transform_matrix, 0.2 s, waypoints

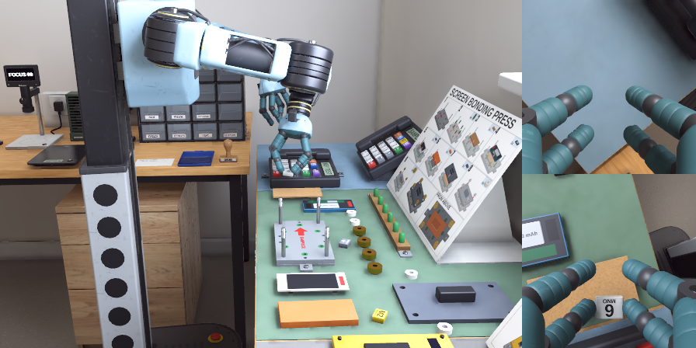R 334 -92 77, -26 -41 -88, -93 36 10, 19, tips 19 -18 131, 19 18 131, -19 19 131, -19 -19 131. L 374 287 111, 21 -23 -95, -74 -68 0, 25, tips 19 20 131, 19 -21 131, -19 -21 131, -19 20 131. Base. Camera 110 -1344 501, 12 94 -33, 99 -13 -2
right matrix: -0.274 -0.927 -0.257 0.334 -0.839 0.361 -0.407 -0.092 0.470 0.104 -0.876 0.077; gripper: 0.019; thumb: 0.019 -0.018 0.131; index: 0.019 0.018 0.131; middle: -0.019 0.019 0.131; ring: -0.019 -0.019 0.131
left matrix: 0.643 -0.737 0.208 0.374 -0.701 -0.676 -0.227 0.287 0.308 0.001 -0.951 0.111; gripper: 0.025; thumb: 0.019 0.020 0.131; index: 0.019 -0.021 0.131; middle: -0.019 -0.021 0.131; ring: -0.019 0.020 0.131
base: 0.000 0.000 0.000

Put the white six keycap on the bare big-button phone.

right matrix: -0.640 -0.626 -0.445 0.342 -0.615 0.765 -0.191 -0.052 0.461 0.151 -0.875 0.077; middle: -0.019 0.015 0.131; ring: -0.019 -0.014 0.130
left matrix: 0.643 -0.737 0.208 0.374 -0.701 -0.676 -0.227 0.287 0.308 0.000 -0.951 0.111; thumb: 0.019 0.021 0.132; middle: -0.019 -0.020 0.131; ring: -0.019 0.021 0.131
